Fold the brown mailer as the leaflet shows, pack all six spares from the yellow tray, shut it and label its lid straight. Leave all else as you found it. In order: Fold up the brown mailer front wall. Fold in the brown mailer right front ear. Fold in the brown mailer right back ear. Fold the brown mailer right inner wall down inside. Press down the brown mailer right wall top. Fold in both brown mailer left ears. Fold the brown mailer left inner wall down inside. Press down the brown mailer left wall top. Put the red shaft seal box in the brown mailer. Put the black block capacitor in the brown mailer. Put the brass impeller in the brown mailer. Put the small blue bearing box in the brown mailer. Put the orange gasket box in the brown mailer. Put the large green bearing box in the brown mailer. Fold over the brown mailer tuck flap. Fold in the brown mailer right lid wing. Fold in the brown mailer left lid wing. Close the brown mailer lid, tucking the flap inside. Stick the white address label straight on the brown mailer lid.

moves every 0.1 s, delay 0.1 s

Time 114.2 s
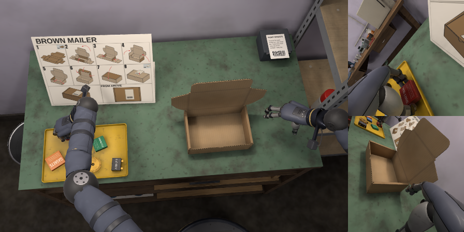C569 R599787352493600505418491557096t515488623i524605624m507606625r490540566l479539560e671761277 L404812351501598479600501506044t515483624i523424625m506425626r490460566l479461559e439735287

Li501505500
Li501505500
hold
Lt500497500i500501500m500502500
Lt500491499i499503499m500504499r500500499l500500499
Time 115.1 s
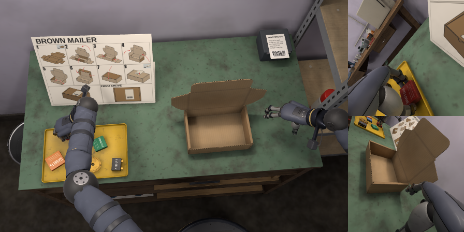C569 R599787352493600505418491557096t515488623i524605624m507606625r490540566l479539560e671761277 L404811351501598479600500506040t515482624i523426625m506426625r490460563l479461557e438734286

L500471500t501488498i500507499m500507498l501499498e494483497
Lt501489498i500506499m500505499r500500497l500500498
Li500505499r500499497l500500498
L500501500l500500498
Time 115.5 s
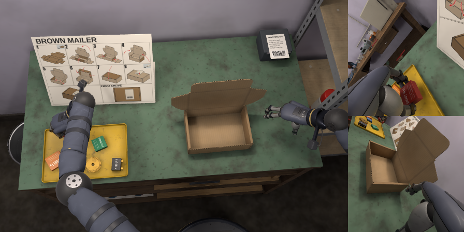C569 R599787352493600505418491557096t515488623i524605624m507606625r490540566l479539560e671761277 L404802350501598479600500506041t515483624i524427626m507427625r490460560l479460554e436729285

Lr500499498l500499498
Lt501490499r500499498l500499498
hold
hold
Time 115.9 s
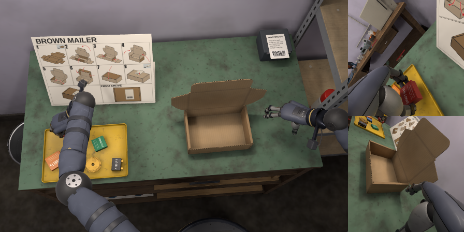C569 R599787352493600505418491557096t515488623i524605624m507606625r490540566l479539560e671761277 L404802350501598479600500506041t515483624i524427625m507427625r490459557l478459552e436729285

L514485500500513500500r499499499
L529470499500526500500
L538469497500532500500t500488498r500498499l500499500
L542477497500534500500t501487498i499506499m499506498
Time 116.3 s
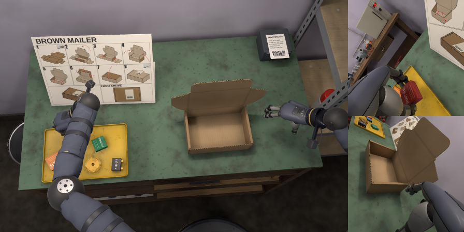C569 R599787352493600505418491557096t515488623i524605624m507606625r490540566l479539560e671761277 L412794350496598480598501481041t515483625i524427625m507427625r490458556l478459551e429723276

L545488498500535499500t501485497i499507498m499507498e487489478
L547497498499535499500
L547500498499535499500m500507498
L547500497500535499500
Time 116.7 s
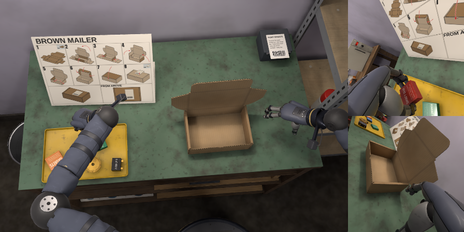C569 R599787352493600505418491557096t515488623i524605624m507606625r490540566l479539560e671761277 L431790349486598484576500434040t515482624i524427625m506427625r490457556l478458551e424720268

L547499497500534499500
L548500497500534499500e496497492
L547500497500535499500e498496495
L547500497500535499500
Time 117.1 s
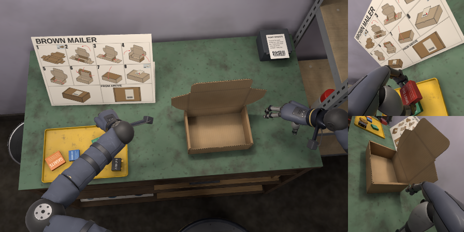C569 R599787352493600505418491557096t515488623i524605624m507606625r490540566l479539560e671760277 L451790348480598493533500406040t515482624i524427625m506427625r490457556l478458551e422719265

L547501497500534499500
L547500497500534499500
L547500497500535499500
L546500498500535499500e504495508
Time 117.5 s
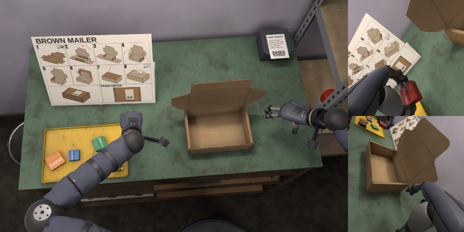C569 R599787352493600505418491557096t515488623i524605624m507606625r490540566l479539560e671761277 L472790347479598504481500402040t515482624i524427625m506427625r490457556l478458551e423720266

L546500497500535499500e508493514
L546500498500534500500e509493516
L548501501500534499500e515493524
L550501506500535499500
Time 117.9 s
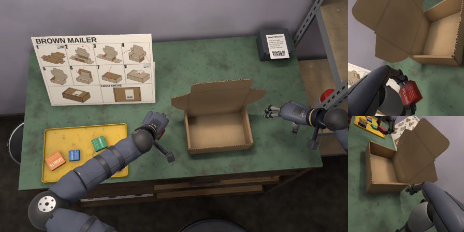C569 R599787352493600505418491557096t515488623i524605624m507606625r490540566l479539560e671761277 L492790346483598514435499424040t515482624i524427625m506427625r490457556l478458551e427717274

L554500511500535499500
L556502515500534500500
L557502518500533500500
L555504518500531499500
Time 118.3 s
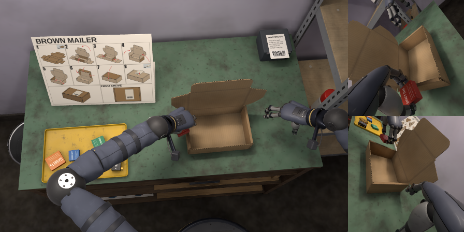C569 R599787352493600505418491557096t515488623i524605624m507606625r490540566l479539560e671761277 L513790351491598519408499461040t515482624i524427625m506427625r490457556l478458551e437716286

L544513517500521499500
L531524516e531520522
L516537510501502500500e520521512
L505545504e512526505
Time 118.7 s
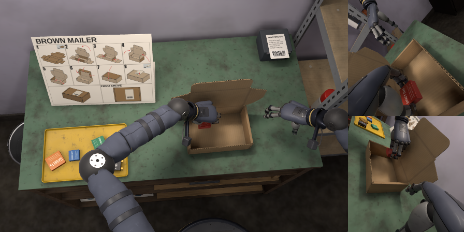C569 R599787352493600505418491557096t515488623i524605624m507606625r490540566l479539560e671761277 L534798359498598520400500491040t515482624i524427625m506427625r490457556l478458551e454728300

L499539500e506522501
L499525500t500487498i499506499m500506498
L499512499t500495500i500503500m500503500
L500503499t500501500i500499500m500499500
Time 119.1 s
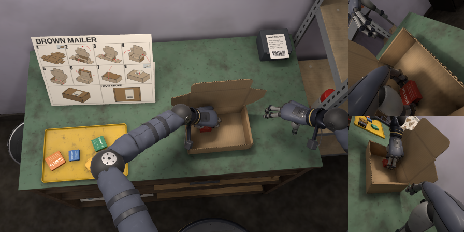C569 R599787352493600505418491557096t515488623i524605624m507606625r490540566l479539560e671761277 L534812359498598521400500491040t515482624i523427625m506427625r490457556l478458551e457735301

Lt500502500i500498500m500498500
Lt500502500i500496500m500497500
Lt500503500i500495500m500496500
Lt500503500i500495500m500496500
